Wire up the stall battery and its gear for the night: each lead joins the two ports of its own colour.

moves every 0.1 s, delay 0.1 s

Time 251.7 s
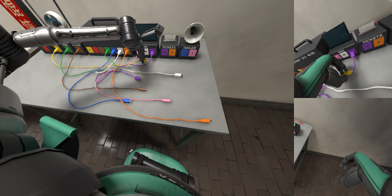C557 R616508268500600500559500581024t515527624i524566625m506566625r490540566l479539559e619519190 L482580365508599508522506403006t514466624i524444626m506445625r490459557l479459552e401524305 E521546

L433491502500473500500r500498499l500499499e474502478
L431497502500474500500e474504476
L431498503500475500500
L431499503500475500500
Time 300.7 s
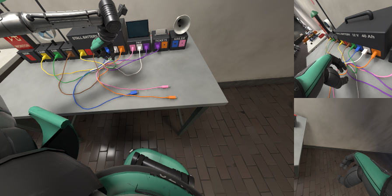C557 R616508268500600500559500581024t515527624i524566625m506566625r490540566l479539559e619519190 L452574358499599513588507454019t514470625i523436626m506437626r490460564l479461559e400516302 E521546

L560502465499525500500e521490513
L560503465499525500500e526490515
L560502465499525500500e529489515
L560503465499525500500e534492516
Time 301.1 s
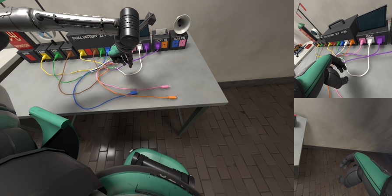C557 R616508268500600500559500581024t515527624i524566625m506566625r490540566l479539559e619519190 L476575344503599512567507426019t514470625i523436626m506437626r490460566l479461559e411512308 E521546

L559505466499526500500e537494515
L556511468499527500500e536495513
L550517472499527500500
L537521479499524500500
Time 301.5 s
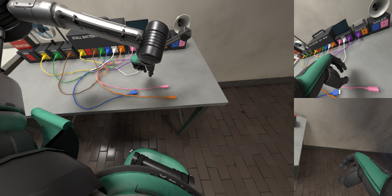C557 R616508268500600500559500581024t515527624i524566625m506566625r490540566l479539559e619519191 L500578330506599510535507407019t514470625i523436626m506437626r490460566l479461559e426510314 E521546

L524519487499518500500
L511513494499510500500
hold
L500501500500501499500
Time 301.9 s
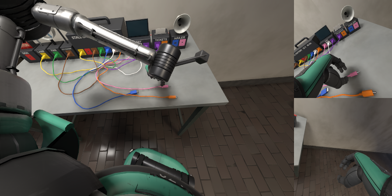C557 R616507268500600500559500581024t515527624i524566625m506566625r490540566l479539559e619519190 L509584325507600507514506401019t514470625i523436626m506437626r490460566l479461559e429512315 E521546

hold
hold
hold
L504512502500509500500
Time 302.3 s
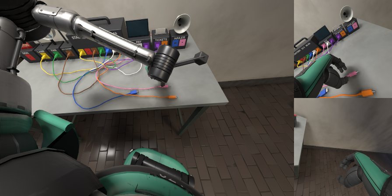C557 R616508268500600500559500581024t515527624i524566625m506566625r490540566l479539559e619519190 L509584325508599507514506401019t514470625i523436626m506437626r490460566l479461559e429512315 E521546

L507523504499516500500e495508500
L506525504499514500500
L504518502
L501512499500502500500
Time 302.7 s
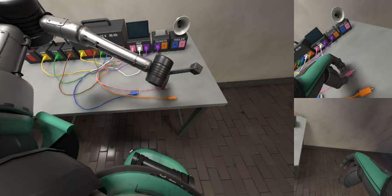C556 R617509269500600500559500581024t515527624i524566625m506566625r490540566l479539559e619520190 L511594327508600505498505400019t514470625i523436626m506437626r490460566l479461559e428517316 E521546

hold
L500503501t502500500
L500503501500500500500t502501500
Lt502497500i500504500m500504500
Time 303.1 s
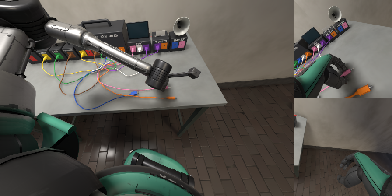C556 R617509269500600500559500581024t515527624i524566625m506566625r490540566l479539559e619520190 L512595327509600505497505400018t514470624i523436626m506437626r490460566l479461559e428517317 E521546

Lt501495500i500506500m500506500
Li500506500
Lt501494500i500506500m500506500
Lt501493500i500507500m500506500
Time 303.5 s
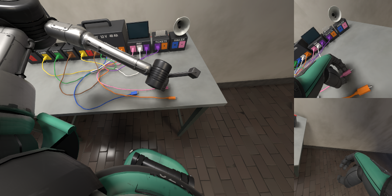C556 R617509269500600500559500581024t515527624i524566625m506566625r490540566l479539559e619520191 L512595327509600504496505400012t513469625i524441626m506442626r490460566l479461559e428517317 E521546

Lt502496499i500502499m500502499
Lt502489497i499504498m500503498r500500499l500499499
Lt503481494i498506497m499506496r500500497l501499498
Lt504477492i498508497m499508496l501500497
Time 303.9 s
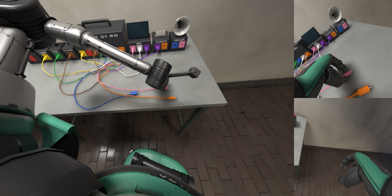C556 R617509269500600500559500581024t515527624i524566625m506566625r490540566l479539559e619520190 L512595327509600504496505400009t514468625i524444626m506444626r490460566l478461559e428517317 E521546

Lt503479493r500500497l501499497
Lt503479493i498511496m500509496r500500497
Lt503480493r500500497l500500498
Lr500500497l500500498
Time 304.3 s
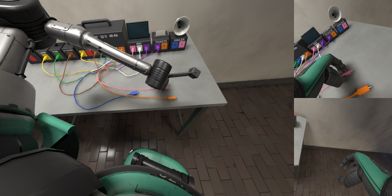C556 R617509269500600500559500581024t515527624i524566625m506566625r490540566l479539559e619520190 L512595327509599505496505400007t514466625i524444626m506445625r490460562l479460555e428517317 E521546

L499502501500499500500i498510496l500500498
L495494503500492500500r500499497l500499498
L491485505501485500500
L486476508501478500500t503482494i498508497m499507497r500499498l500499498e502490499
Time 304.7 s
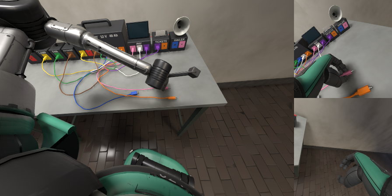C556 R617509269500600500559500581024t515527624i524566625m506566625r490540566l479539559e619520190 L510593328509599505504505400006t514466625i524444625m506445625r490459558l479460553e428517316 E521546

L481472510500473500500t503484495m499506497r500499498e500488498
L476473512500470500500t503482494m499507496e499489497
L472475515500470500500t503480493i498510496m500508496r499499499l500499499
L466481518500470500500r499499499
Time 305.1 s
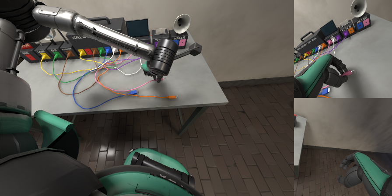C557 R616508268500600500559500581024t515527624i524566625m506566625r490540566l479539559e619519190 L502582332507599509541505409006t513466625i524444626m506445625r490458556l478459551e427512315 E521546

L462486520500470500500
L459490523500469500500
L458493524500469500500e484500495
L457493524500470500500e488492492
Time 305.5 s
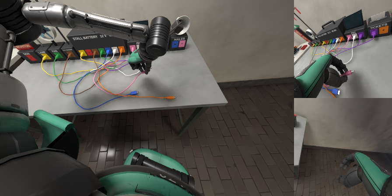C557 R616509269500600500559500581024t515527624i524566625m506566625r490540566l479539559e619519190 L486577341503599511576505435006t513466624i525445625m506445625r490458556l478458551e420513313 E521546

L457492524501470501500t504481494i497509497r500499500e487493493
L456492524501470501500t504483495i498508497m499507497e488498494
L456494525500470500500t504481494i497509497m499508497e488502495
L457493525500470500500t503484495i498509497m499507497
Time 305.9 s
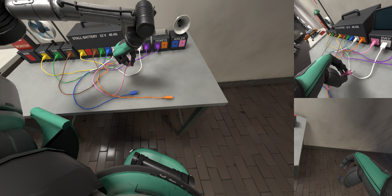C557 R616508268500600500559500581024t515527624i524566625m506566625r490540566l479539559e619519191 L467573351498599512596505473006t514466625i524444626m506444626r490457556l478458551e414510310 E521546

L458493524500471500500t503486495i498508497
L463494521501475500500t503485495i498509496
L470495517501480500500i498509497e498500499
L483497509500488501500t503485495i498508497m500506497e501498500
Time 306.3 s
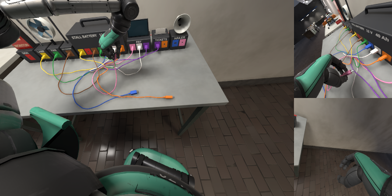C557 R616507268500600500559500581024t515527624i524566625m506566625r490540566l479539559e619519190 L451570360494599510599504511007t514466625i524444626m505445626r490457556l478458551e412512309 E521546

L494498503e502497500
hold
L501499500501500500500
hold
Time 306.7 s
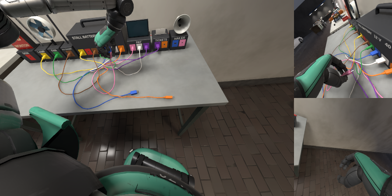C557 R616508268500600500559500581024t515527624i524566625m506566625r490540566l479539559e619519190 L448570362493599510598505518007t514466625i524444626m506444626r490457556l478458551e412511309 E521546

L500500500
hold
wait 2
L500501500
hold
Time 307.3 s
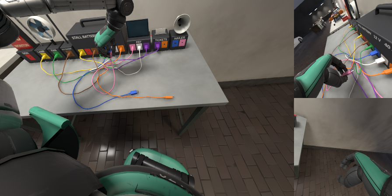C557 R616508268500600500559500581024t515527624i524566625m506566625r490540566l479539559e619519190 L448570362493599510598505519007t514466625i524444626m506444626r490457556l478458551e412511309 E521546

hold
hold
B501498500
B503492500
B507483500
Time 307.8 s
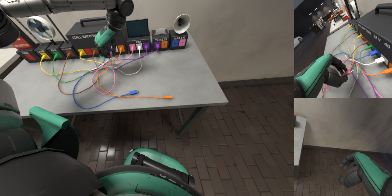C557 R616507268500600500559500581024t515527624i524566625m506566625r490540566l479539559e620519190 L448570362493599510598505519007t514466625i524444626m506444626r490457556l478458551e413511309 E521546

B512473500
B516464501
B519456501
B522449501
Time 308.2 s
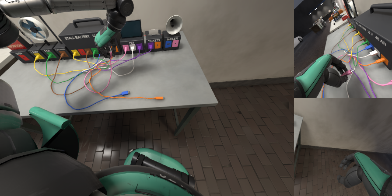C557 R616508268500600500559500581024t515527624i524566625m506566625r490540566l479539559e620519190 L448570362493599510598505519007t514466625i524444626m506444626r490457556l478458551e413511309 E521546

B524443500
B526439501
B527437501
B528435501
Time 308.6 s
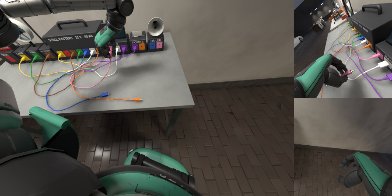C557 R616508268500600500559500581024t515527624i524566625m506566625r490540566l479539559e619519191 L448570362493599510598505519007t514466624i524444626m506444626r490457556l478458551e412511309 E521546

B528434500
B528435500
B527438501
B525442501
